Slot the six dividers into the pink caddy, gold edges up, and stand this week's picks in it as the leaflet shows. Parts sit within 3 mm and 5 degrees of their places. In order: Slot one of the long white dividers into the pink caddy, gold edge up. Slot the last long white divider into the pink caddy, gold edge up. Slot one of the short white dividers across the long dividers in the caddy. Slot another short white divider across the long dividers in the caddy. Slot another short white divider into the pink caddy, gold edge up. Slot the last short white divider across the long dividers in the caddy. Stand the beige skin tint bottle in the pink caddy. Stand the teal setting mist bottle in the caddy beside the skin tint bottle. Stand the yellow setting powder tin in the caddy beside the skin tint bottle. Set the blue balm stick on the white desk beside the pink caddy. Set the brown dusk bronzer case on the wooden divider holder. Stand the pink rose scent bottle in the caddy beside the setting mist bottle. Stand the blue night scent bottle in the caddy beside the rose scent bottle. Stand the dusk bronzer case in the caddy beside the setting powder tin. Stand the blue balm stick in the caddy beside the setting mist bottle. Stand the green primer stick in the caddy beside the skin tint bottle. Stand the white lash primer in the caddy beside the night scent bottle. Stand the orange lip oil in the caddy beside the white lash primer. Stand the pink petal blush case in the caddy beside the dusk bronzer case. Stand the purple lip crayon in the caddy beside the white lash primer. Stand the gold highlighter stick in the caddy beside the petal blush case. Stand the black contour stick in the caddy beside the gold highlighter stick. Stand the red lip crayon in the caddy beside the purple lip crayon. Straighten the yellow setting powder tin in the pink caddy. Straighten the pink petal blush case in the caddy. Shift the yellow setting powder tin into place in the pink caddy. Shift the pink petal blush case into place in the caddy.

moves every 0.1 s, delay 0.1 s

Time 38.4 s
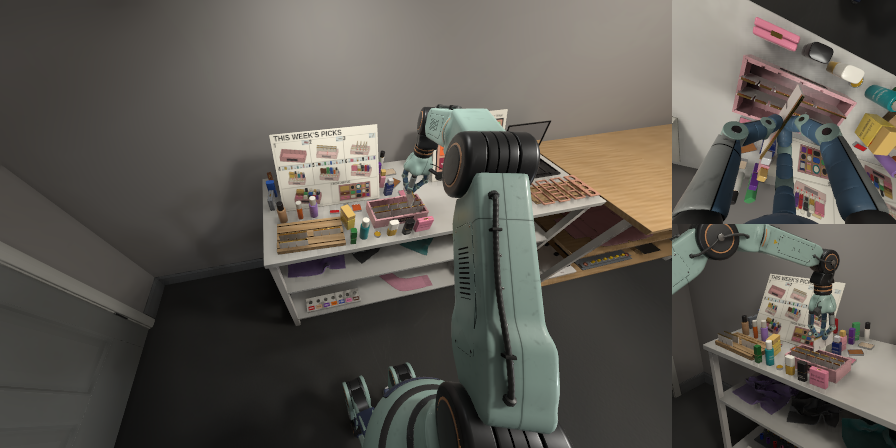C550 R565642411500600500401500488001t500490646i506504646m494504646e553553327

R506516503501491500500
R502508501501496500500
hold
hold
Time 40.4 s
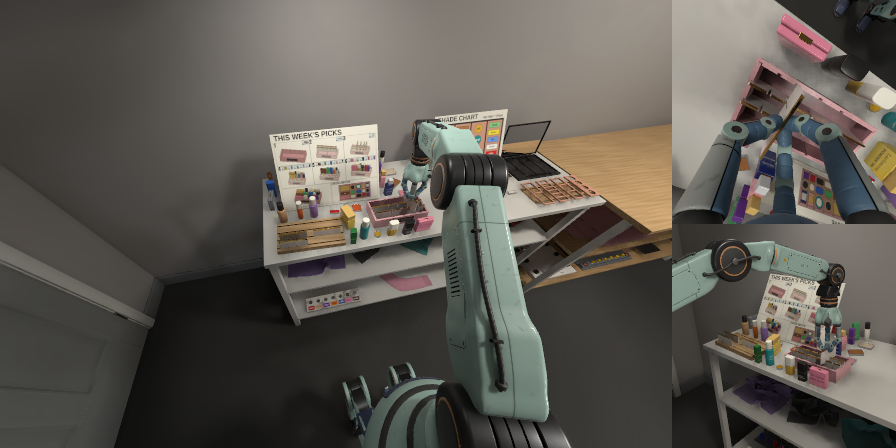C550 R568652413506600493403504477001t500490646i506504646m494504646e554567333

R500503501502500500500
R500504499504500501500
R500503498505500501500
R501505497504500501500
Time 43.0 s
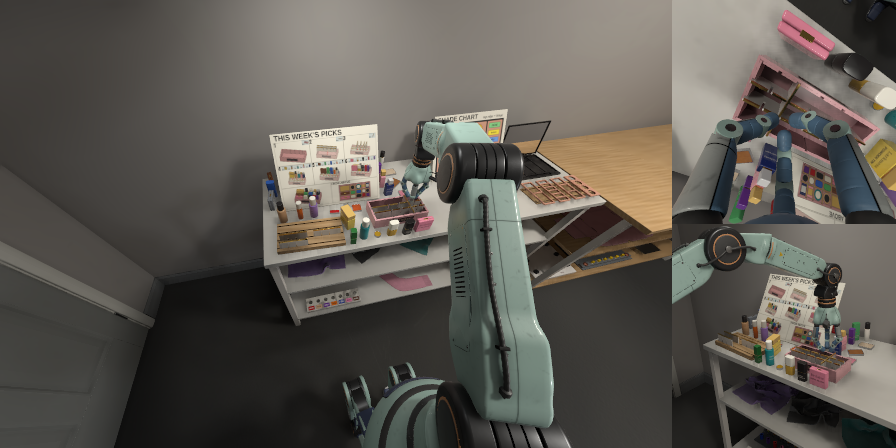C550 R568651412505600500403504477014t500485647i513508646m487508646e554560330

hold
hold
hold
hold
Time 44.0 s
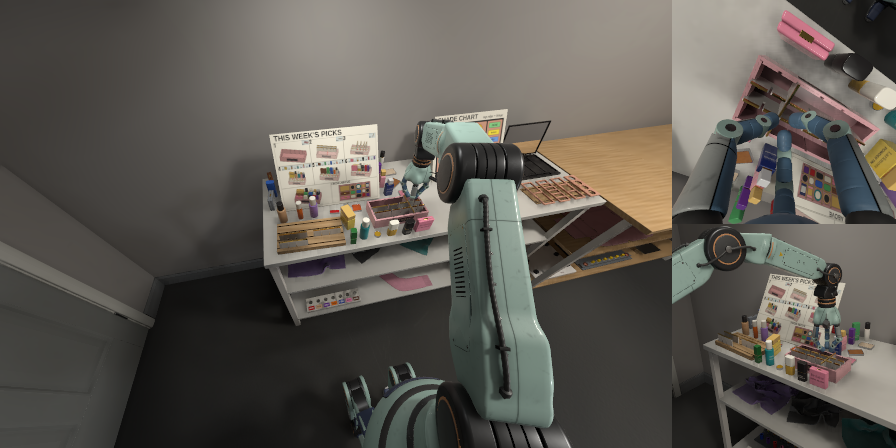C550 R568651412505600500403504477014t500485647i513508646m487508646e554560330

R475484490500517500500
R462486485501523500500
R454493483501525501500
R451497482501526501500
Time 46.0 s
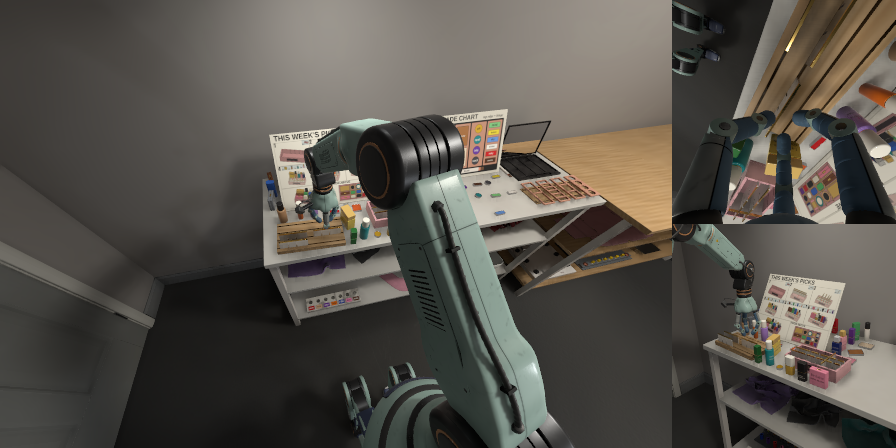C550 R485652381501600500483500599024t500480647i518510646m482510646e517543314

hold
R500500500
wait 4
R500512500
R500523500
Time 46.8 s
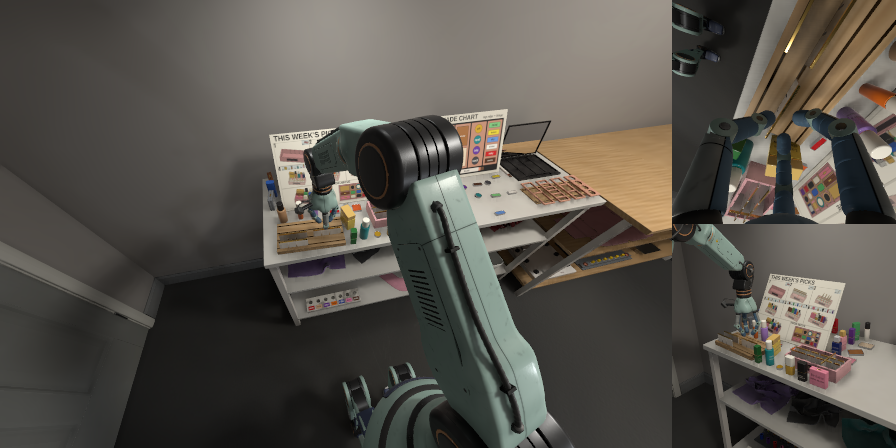C550 R485653381500600500483500599024t500480647i518510646m482510646e517543314

R500523501
R500517501
R500509500
hold
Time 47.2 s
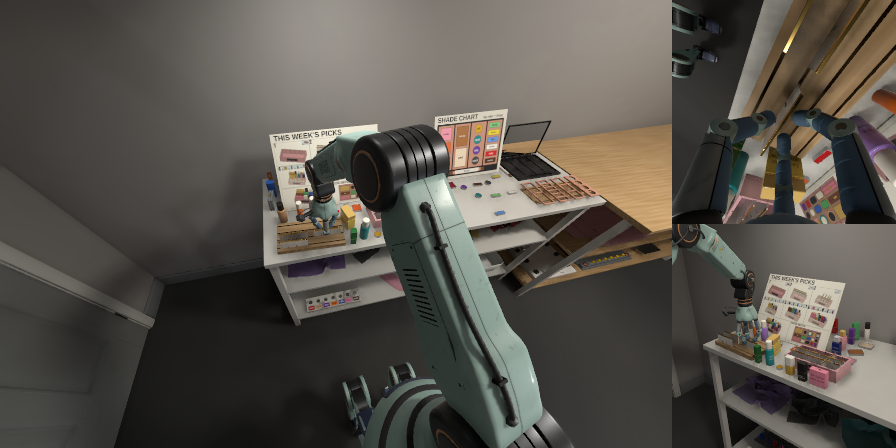C550 R485662381500600500483500599024t500480647i518510646m482510646e516548317

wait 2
Rt500505500i496498500m504498500
hold
Rt500505500i496498500m504498500
Rt500505500i496498500m504498500
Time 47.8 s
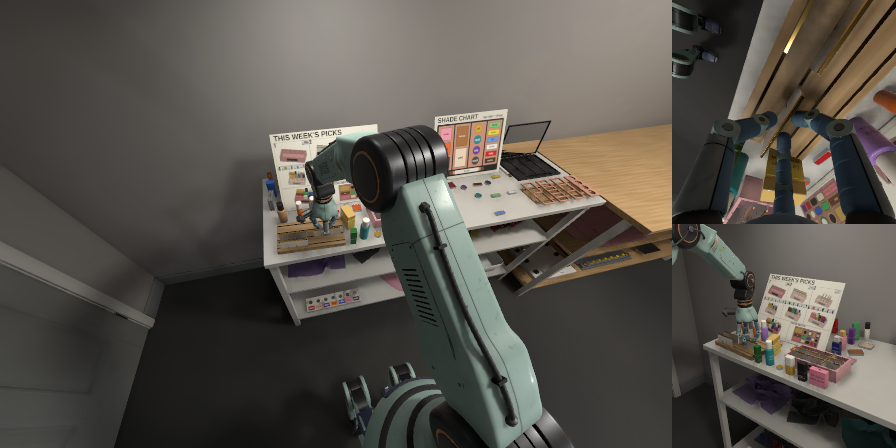C550 R485662381500600500483500599020t500482647i516509647m484509646e516548317

Rt500505500i496498500m504498500
Rt500505500i496498500m504498500
Rt500505500i496497500m504498500
Rt500500499i495497500m504497500
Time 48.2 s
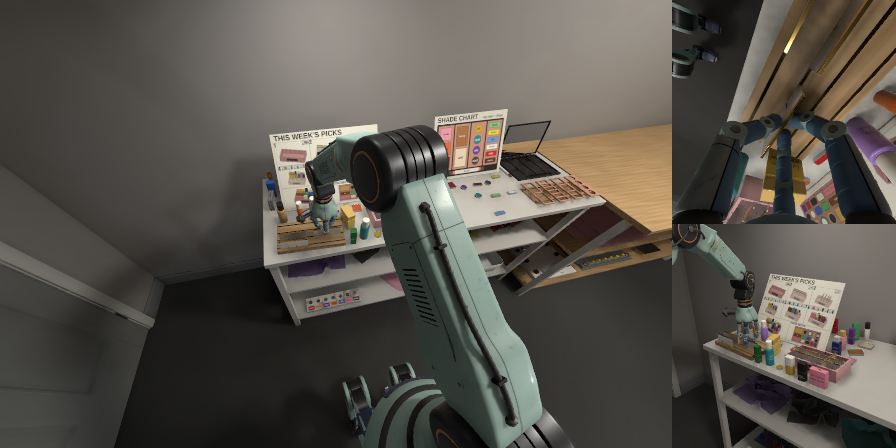C550 R485662381500600500483500599009t500489647i511507647m489507647e516548317

Ri500500499m505497500
Rt500500499i501500499m505496499
Rt500502499i498498499m502498499
Rt500506498i493495497m505497496
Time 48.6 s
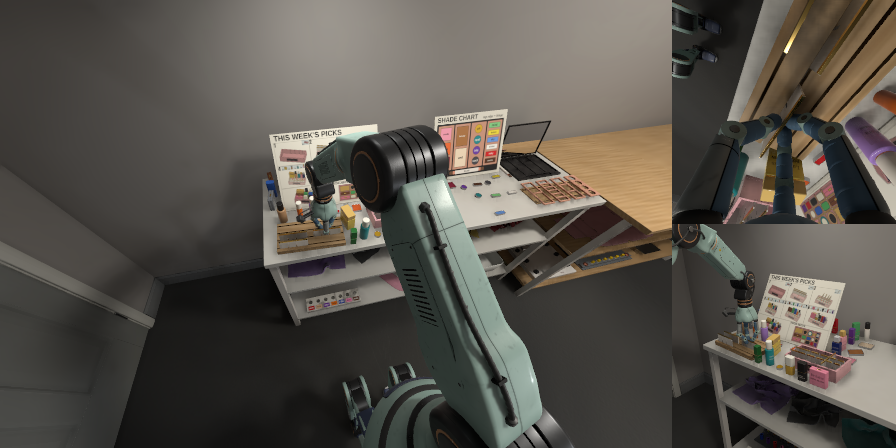C550 R485662381500600500483500599005t500488647i510506646m493505647e516548317

Rt500509496i489493495m508494494
Rt500510495i489493494m510493493
R500491500500498500500
R501476500500495500500
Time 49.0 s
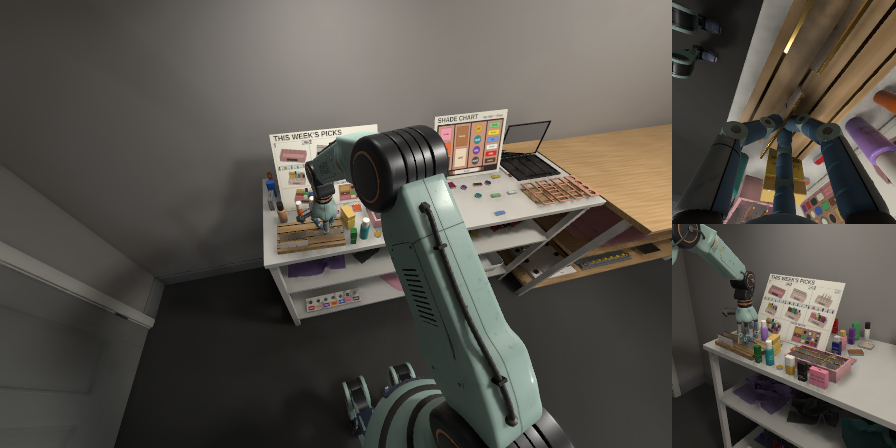C550 R485662381500600500483500599001t500490646i507504646m494504646e516548317

R505463501500488501500m509494494
R512456504500479501500
R522458509500473500500
R532467513500472499500
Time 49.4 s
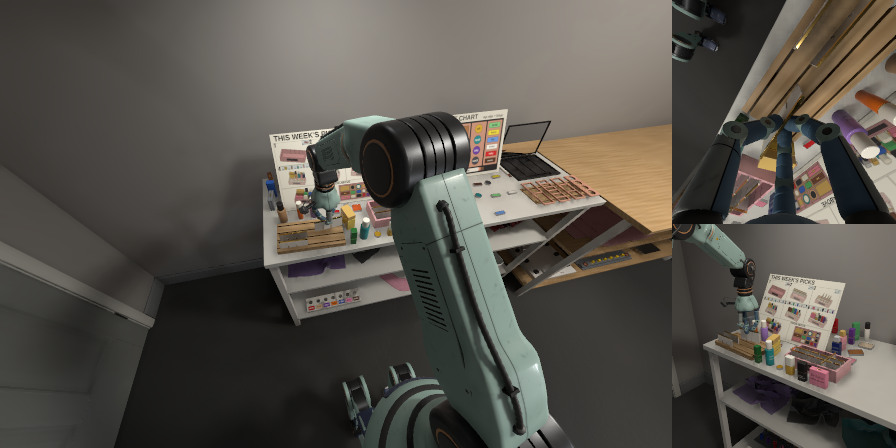C550 R488647382500600500465500594001t500490646i506504646m494504646e519541313

R539478516500473500500
R544488518500472500500m508493494
R546495520500472499500
R547498520500472499500
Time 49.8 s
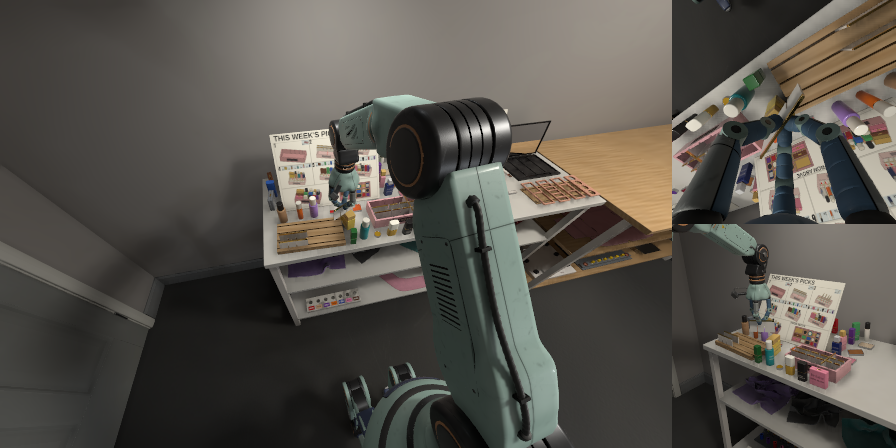C550 R501637388499600500434499575001t500490646i506504646m494504646e527537312

R547500520500472500500
R547500519500472500500
R547501519500472499500
R546504519500472499500
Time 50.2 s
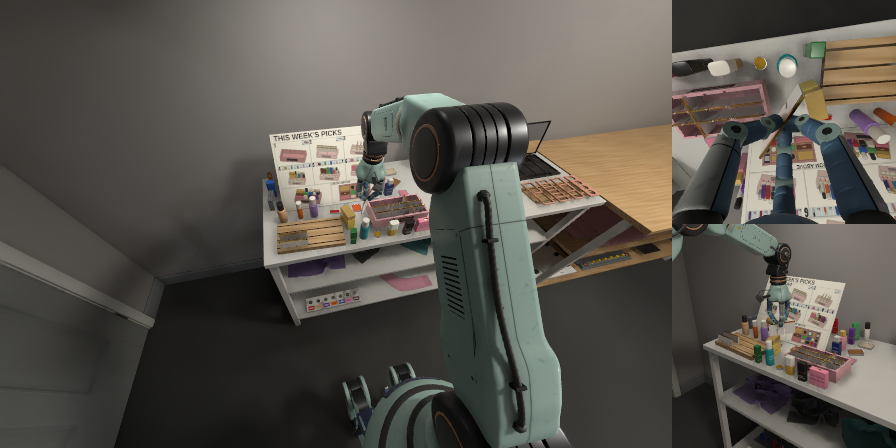C550 R524636397499600500407499536001t500490646i506504646m494504646e536541317

R544510519500472500500
R541518518500473500500i492493494m507493495
R531521513501477499500
R516521507501483499500
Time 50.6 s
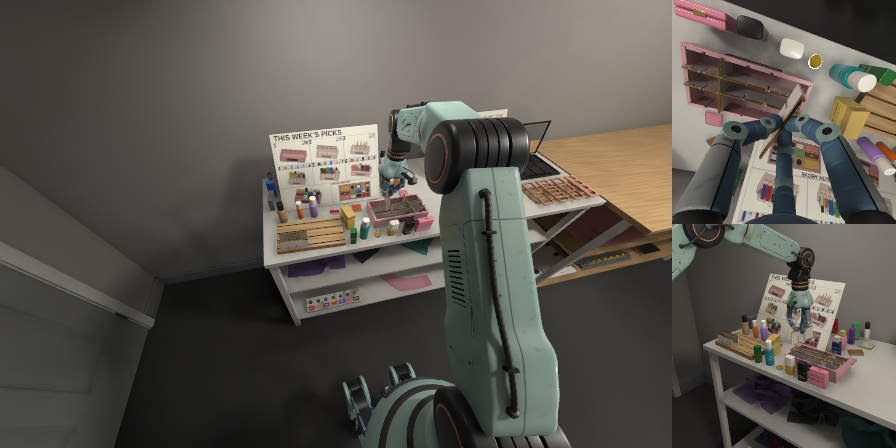C550 R544641406499600499400499496001t500490646i506504646m494504646e544548324

R505516503501489500500
R502509501501495500500
hold
hold
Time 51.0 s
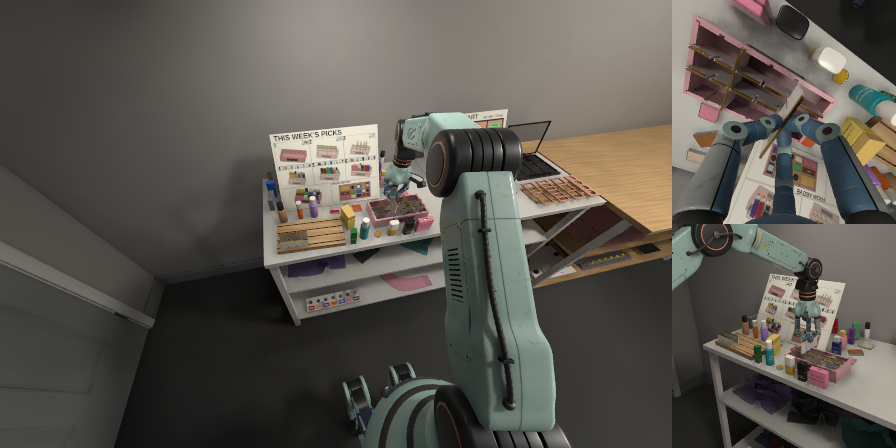C550 R548648408500600501403500478001t500490646i506504646m494504646e546552326

hold
hold
hold
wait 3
R499505501496499497500
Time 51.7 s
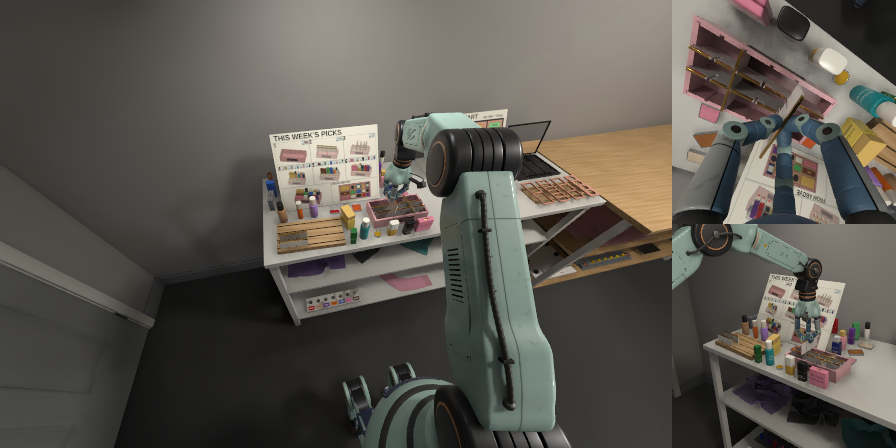C550 R548648407500600501403500478001t500490646i506504646m494504646e546552326

R499509502493498495500t499510495i493492495m506493496
R498509502495499496500
R499506501
R500504501t500509496i490494494m510494494
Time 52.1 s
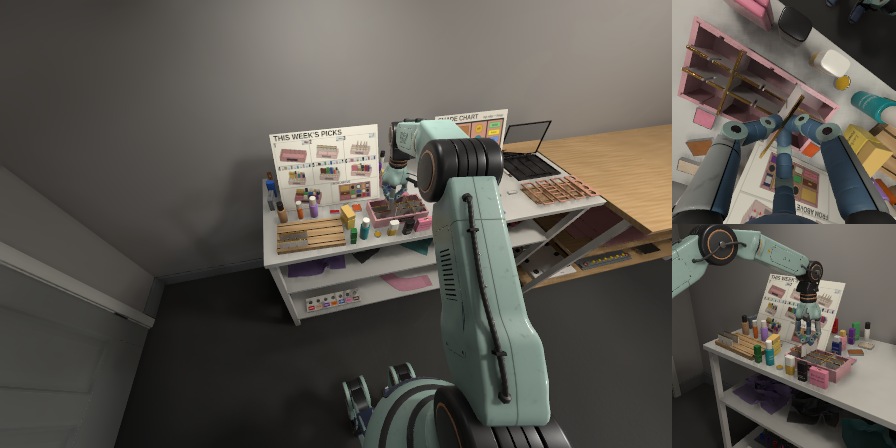C550 R548651408505600494403504476001t500490646i506504646m494504646e545558329

R500502502
R499502502
R499501502
R500502501502500501500
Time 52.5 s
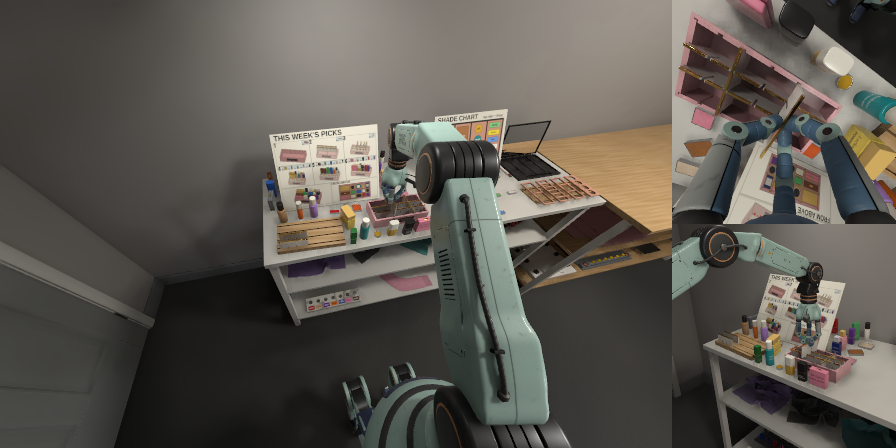C550 R548652409505600494403504476001t500490647i506504646m494504646e544559330

R501504499504500501500
R501504497505500501500
R500505497504500501500
R500511498502500501500
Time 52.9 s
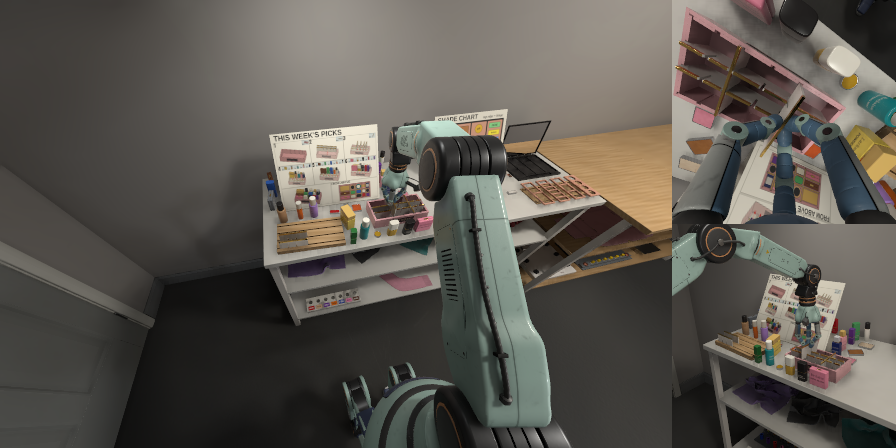C550 R548654408504600499403504476001t500490647i506504646m494504646e545556329

R500515499
R500511500
hold
hold
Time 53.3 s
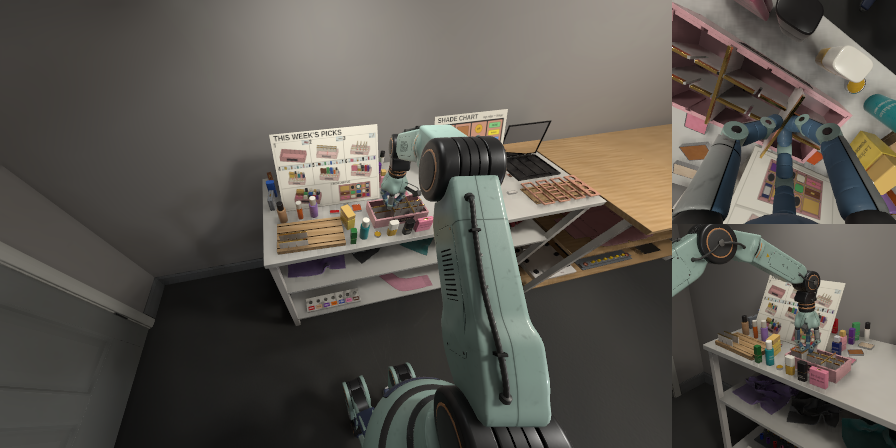C550 R548658408503600500403503476001t500490647i506504646m494504646e545557329

hold
Rt500504498i495497497m505497497
Rt500501500i499500500m501500500
Rt500498500i502501500m498501500
Rt500496500i504502500m496502500
Rt500496499
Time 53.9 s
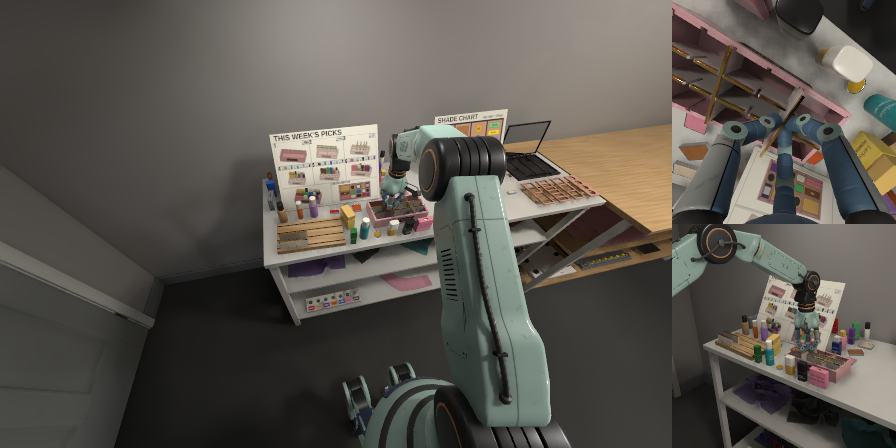C550 R548658408503600501403503476004t500488647i507505646m493505647e545557329

hold
Rt500499500i503501500m497501500
Rm497501500
R500496500
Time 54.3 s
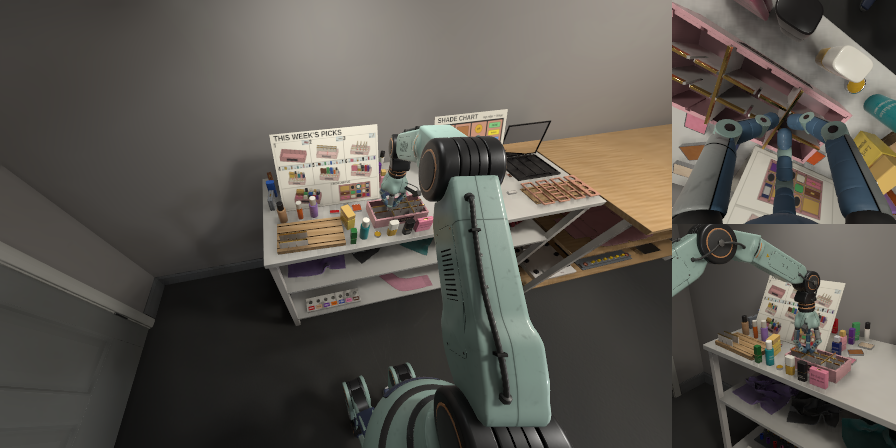C550 R548658408503600501403503476011t500485646i511507646m489507646e545557329

R500487500
R500482500
R500483499i501500500
R500489500
